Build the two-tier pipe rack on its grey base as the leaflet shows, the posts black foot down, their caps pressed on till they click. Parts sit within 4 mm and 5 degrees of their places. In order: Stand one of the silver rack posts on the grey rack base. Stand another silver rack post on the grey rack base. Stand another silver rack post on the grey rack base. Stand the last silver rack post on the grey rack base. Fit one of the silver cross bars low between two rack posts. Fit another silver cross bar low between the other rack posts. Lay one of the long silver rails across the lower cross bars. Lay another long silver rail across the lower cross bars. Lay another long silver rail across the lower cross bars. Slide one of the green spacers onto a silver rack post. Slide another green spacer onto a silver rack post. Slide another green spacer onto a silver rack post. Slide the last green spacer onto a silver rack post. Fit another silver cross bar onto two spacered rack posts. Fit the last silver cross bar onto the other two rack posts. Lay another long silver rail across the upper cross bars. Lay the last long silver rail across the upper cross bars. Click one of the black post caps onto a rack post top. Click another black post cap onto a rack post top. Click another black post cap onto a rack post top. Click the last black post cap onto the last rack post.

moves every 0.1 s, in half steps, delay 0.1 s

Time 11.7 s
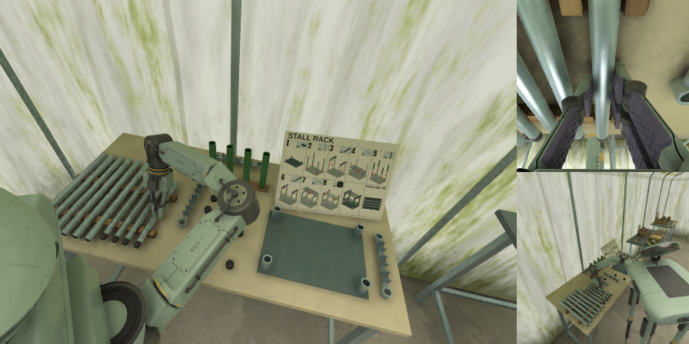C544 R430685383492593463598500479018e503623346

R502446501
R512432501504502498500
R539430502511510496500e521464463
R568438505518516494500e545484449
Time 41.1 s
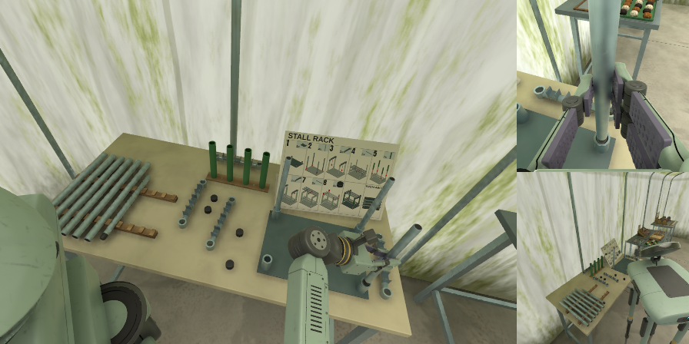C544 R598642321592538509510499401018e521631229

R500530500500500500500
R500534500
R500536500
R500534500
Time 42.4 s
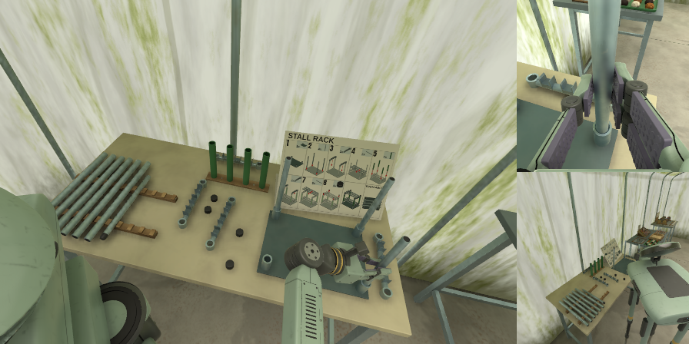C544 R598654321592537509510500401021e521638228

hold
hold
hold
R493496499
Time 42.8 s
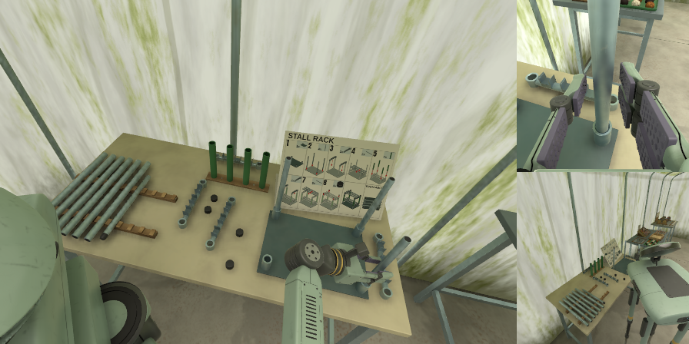C544 R598654321592537509510500401035e521638228

R480488500498500499500
R461480498
R442474496
R425476502499498504494
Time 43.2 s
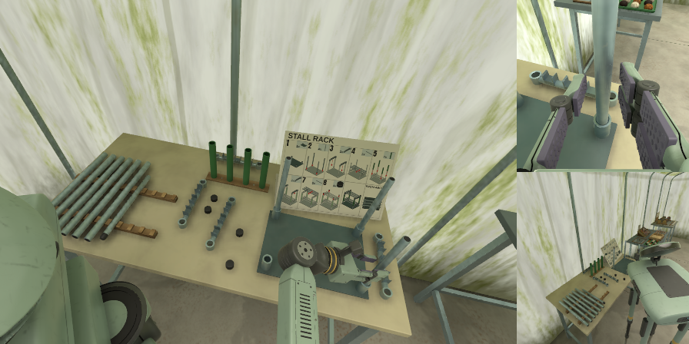C544 R592652320593537509510499401035e520637227

R412484515495492513500
R403494526490486520500e495466506
R400500534487484523500e500462513
R398504537485484526500
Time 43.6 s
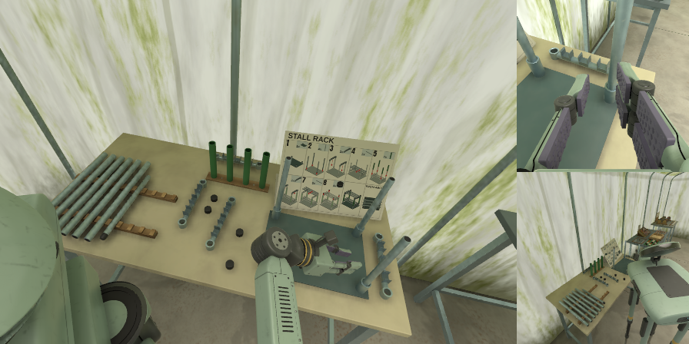C544 R573649324588546514518496402029e518632226

R396506538485482526500
R395508540485482526500
R396510538482484526500
R398510539481484528500
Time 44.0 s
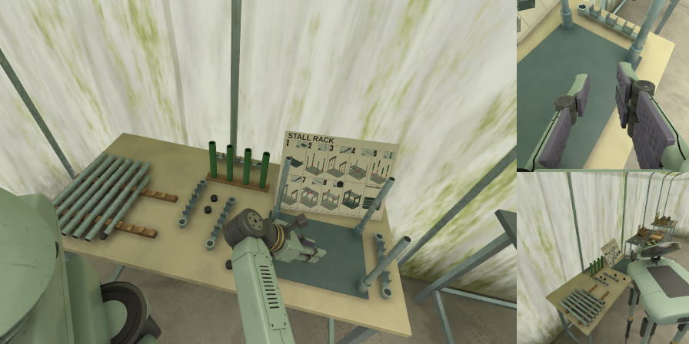C544 R551650332576563518531489406029e521625232

R397510541481484528500
R395512543479484527500
R397514541479482527500
R397514541479482527500
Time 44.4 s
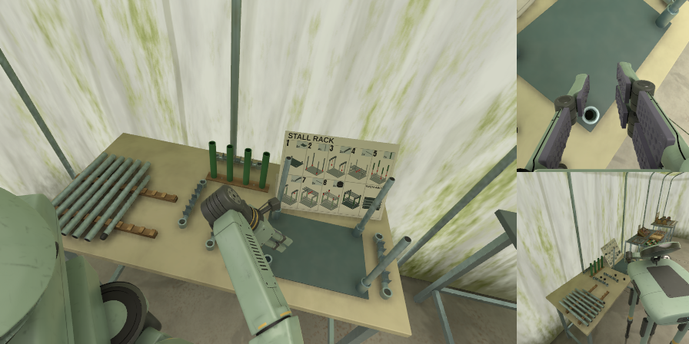C544 R530652340561578515544483412029e525617246

R395514543478484528500
R397514544476484527500
R400514543476484527500
R398514542476484527500
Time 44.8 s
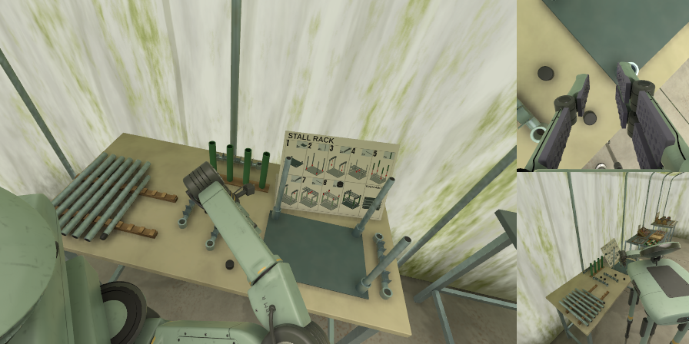C544 R508655349544590507558478421029e528611264

R398512542475484526500e498490610
R398512542476484524500
R398512542477484526500
R400512541477484526500
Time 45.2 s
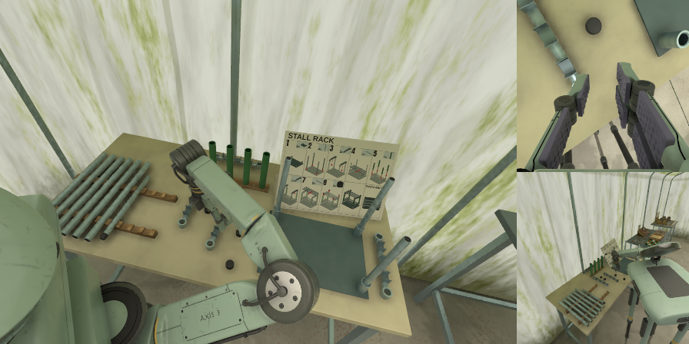C544 R486658357527596494570476433029e527607288

R402510540476484524500
R401510542477484523500
R400510541477484523500e465520607
R401508539478484521500e461528604
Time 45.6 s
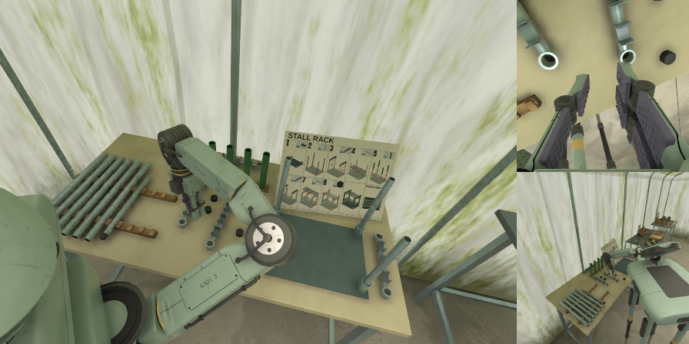C544 R465660366512597479581479446029e521607311

R400510541478484521500
R402510540481486521500
R401510539481486521500
R401510539482486519500
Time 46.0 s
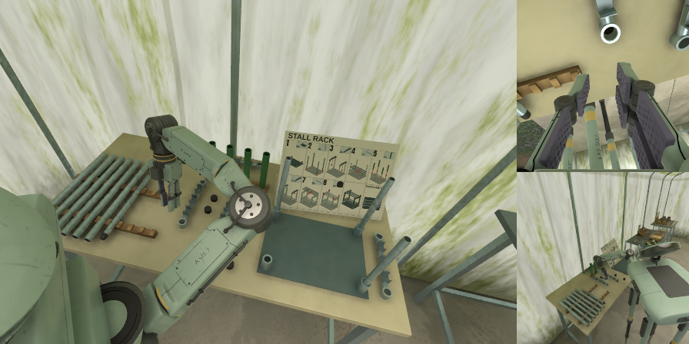C544 R443662375500593464590484459029e510613333

R398512539484486518500
R399516538486486517500
R402520538489486517500
R406524536493488515500
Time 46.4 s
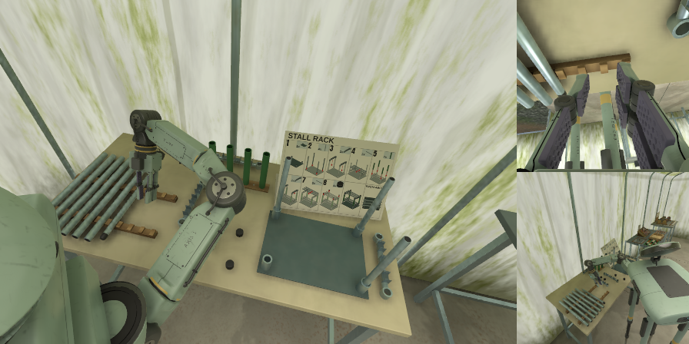C544 R421665383493587452595491471029e494621351

R409532535495490513500
R424532529499492512500
R448528521501494508500
R473516512
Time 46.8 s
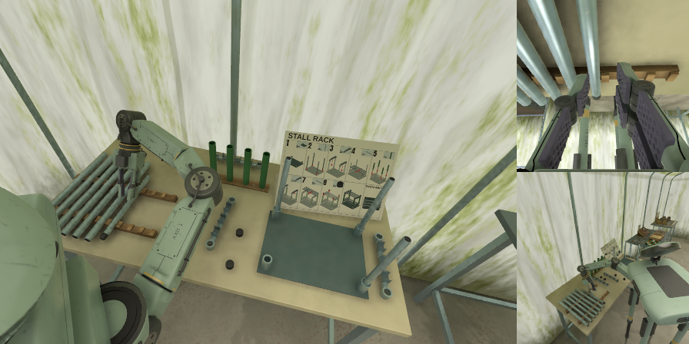C544 R404671389490585448598498478029e478628361

R489506504
R499500502502500501500
hold
R500500500
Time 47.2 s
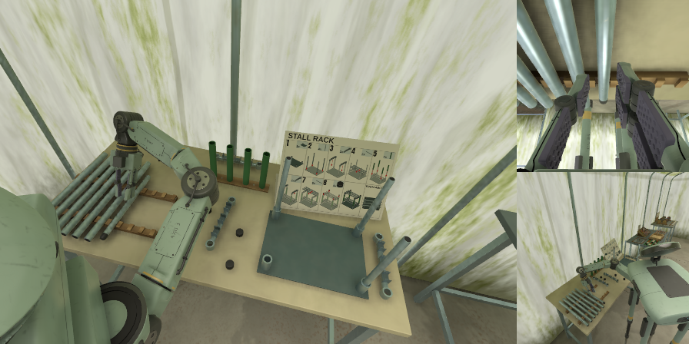C544 R401672390489585448598500479029e475630363

R500506500
R502516497
R502526497
R502532497
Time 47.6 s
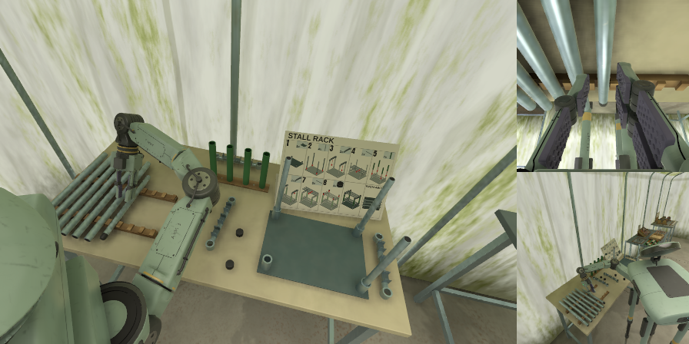C544 R402675390489585448598500479029e476630363

R503536500
R503534500
R500530500
R500526500
